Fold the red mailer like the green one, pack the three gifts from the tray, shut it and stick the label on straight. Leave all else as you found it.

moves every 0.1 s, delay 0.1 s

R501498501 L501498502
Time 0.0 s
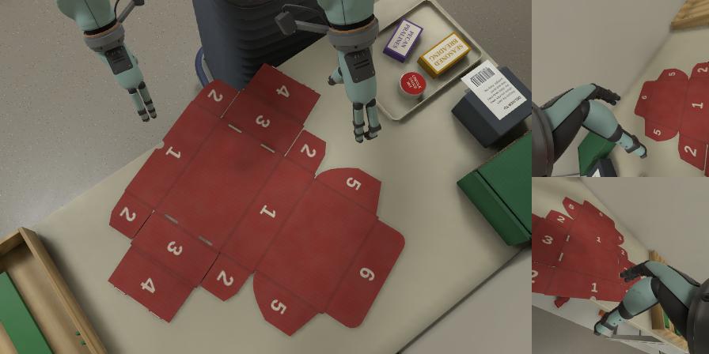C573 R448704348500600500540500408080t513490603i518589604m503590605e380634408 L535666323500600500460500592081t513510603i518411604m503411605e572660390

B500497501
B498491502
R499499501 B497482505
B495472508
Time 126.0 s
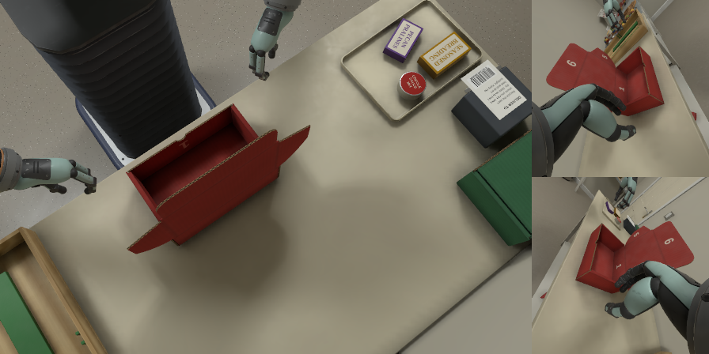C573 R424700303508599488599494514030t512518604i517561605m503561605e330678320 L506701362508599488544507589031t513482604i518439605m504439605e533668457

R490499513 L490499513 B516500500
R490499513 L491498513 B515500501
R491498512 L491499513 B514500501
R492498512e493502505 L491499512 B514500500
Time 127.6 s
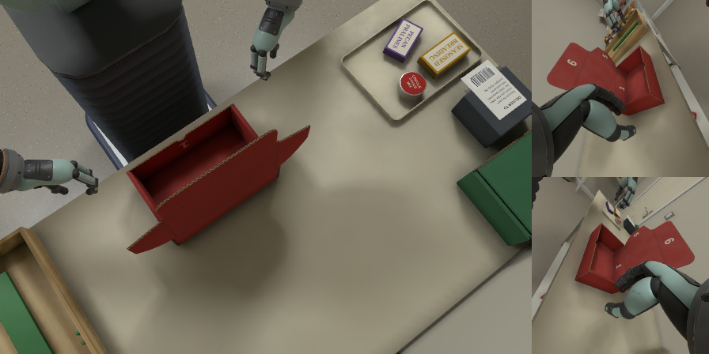C573 R424700302508599488599494514030t512518604i517561605m503561605e329676313 L507700362508599488544507589031t513482604i518439605m504439605e541665455

L513501507500493501500t500505500i500495500m500495500
L526503514500485501500t500511500i500489500m500490500
L530503518501483501500t500516500i500484500m500485500
L530503518501483502500t500516500i500485500m500485500
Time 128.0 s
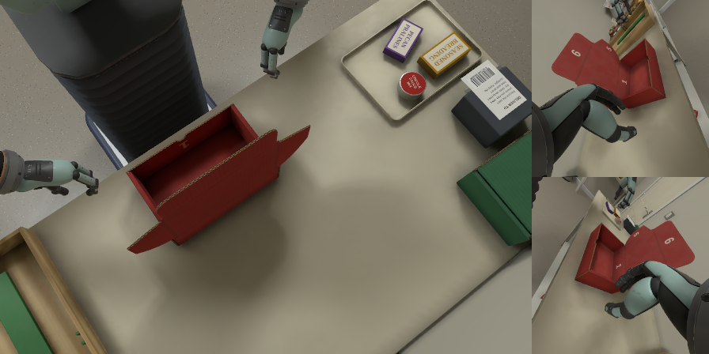C573 R424700302508599489599494514030t512518604i517561605m503561605e329676313 L512701364508599489534507594039t513486604i518435605m503435605e541662460

L530504516501483501500
L530504516501483501500
L530504516500483501500
L530504516500482501500
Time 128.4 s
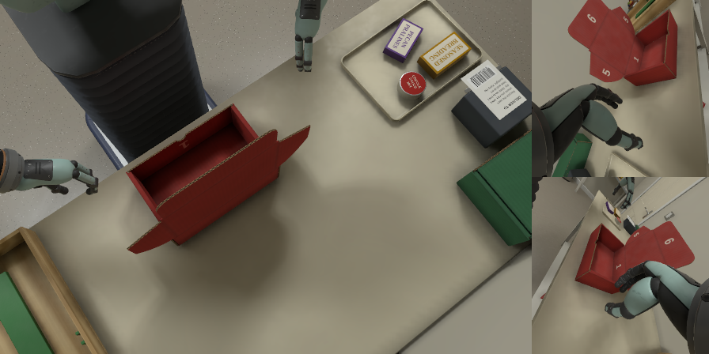C573 R424700302508599488599494514030t512518604i517561605m503561605e329676313 L526704371508599493508506599068t513501604i518420605m503420605e538654469

L529503516501482501500e494491513
L529503517501483501500e495490509
L529504517501483501500e495489508
L530504516501483501500e496491505
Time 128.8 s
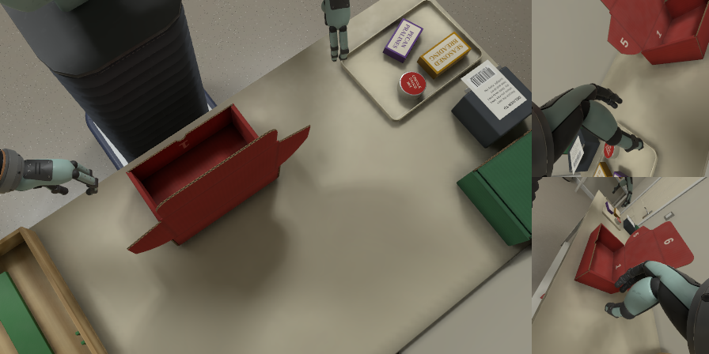C573 R424700302508599488599494514030t512518604i517561605m503561605e329676313 L540706378507600496481505598070t513502604i518420605m503420605e535649475

L530502516501483501500e497492504
L530504516501483502500e497498505
L531504517500482501500e498499503
L531505517500482501500e499500501
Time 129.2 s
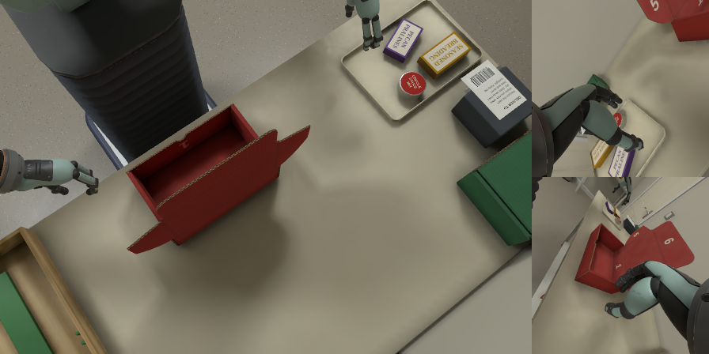C573 R424700302508599488599494514030t512518604i517561605m503561605e329676313 L553708385505600499456503590070t513502604i518420605m503420605e534645478

L531505516501482501500e500505501
L530507515501483501500
L529507513500484501500
L529508512500484501500
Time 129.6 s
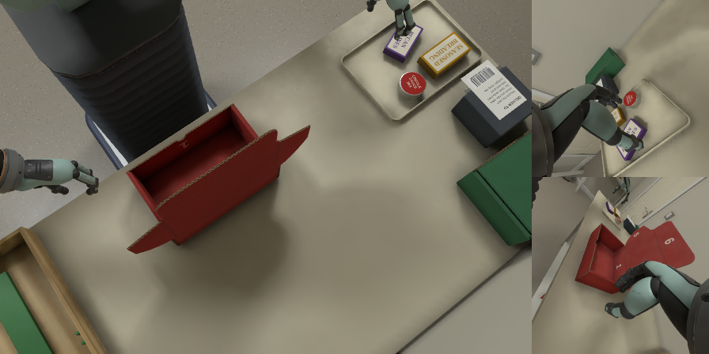C573 R424700302508599488599494514030t512518604i517561605m503561605e329676313 L568711392502600500434501575070t513502604i518420605m503420605e534647478

L530509512500483501500
L528509511499484501500
L516505507499490500500
L504500503
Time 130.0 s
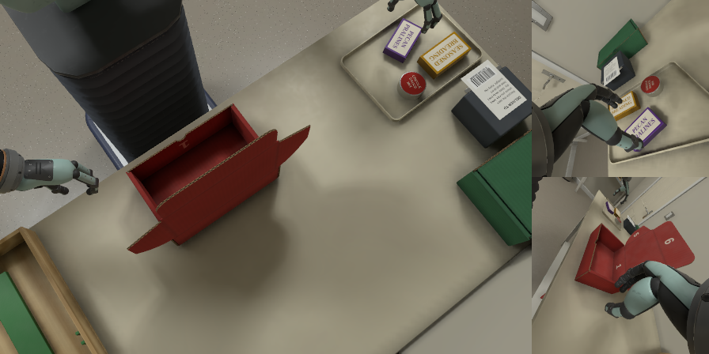C573 R424700302508599488599494514030t512518604i517561605m503561605e329676313 L581716396499600500417500556070t513502604i518420605m503420605e534653477

hold
hold
hold
hold
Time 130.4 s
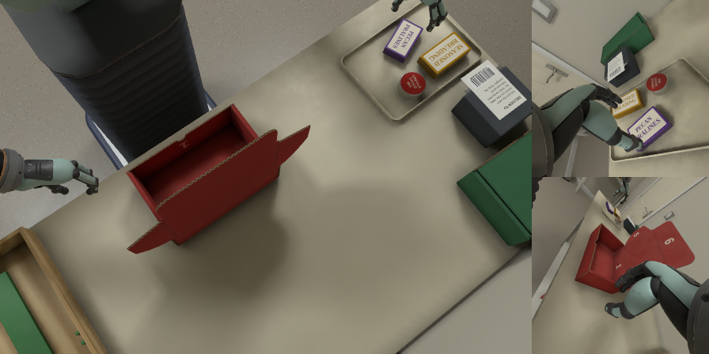C573 R424700302508599488599494514030t512518604i517561605m503561605e329676313 L582716397500600499416500554070t513502604i518420605m503420605e534654476

L500499499
hold
hold
hold
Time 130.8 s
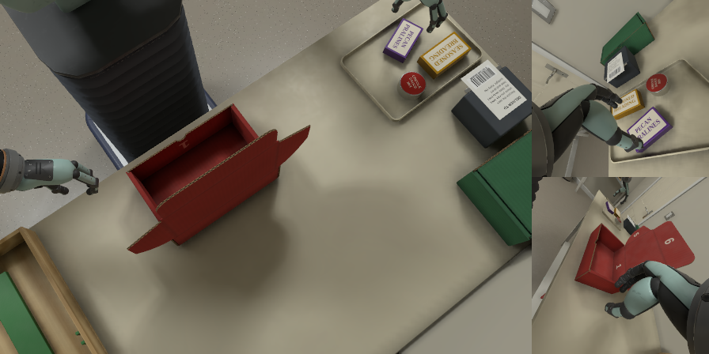C573 R424700302508599488599494514030t512518604i517561605m503561605e329676313 L582716396500600499416500554070t513502604i518420605m503420605e535654476

L499511501
L499524502
L499528502
L499528502501500499500
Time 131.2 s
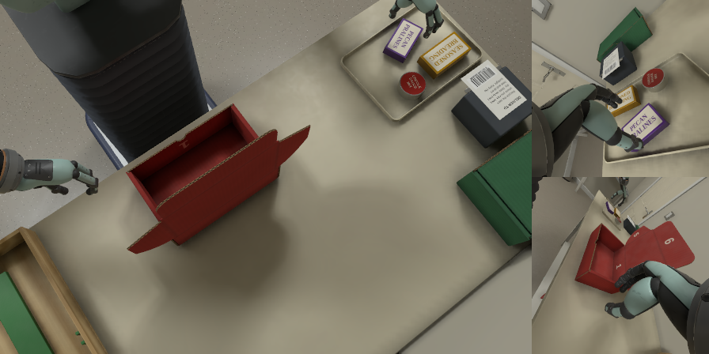C573 R424700302508599488599494514030t512518604i517561605m503561605e329676313 L582723397500600499416500554070t513502604i518420605m503420605e534658476

L499523501
L499518501500500500500
L499516501
L499513501
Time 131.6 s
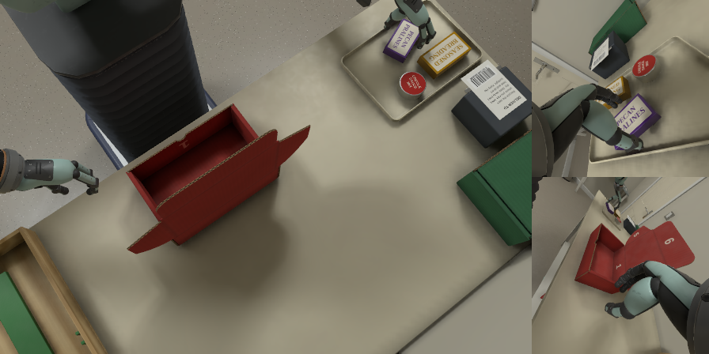C573 R424700302508599488599494514030t512518604i517561605m503561605e329676313 L582734397500600500416500554070t513502604i518420605m503420605e533667475

L499507500
hold
L499499501
hold
hold
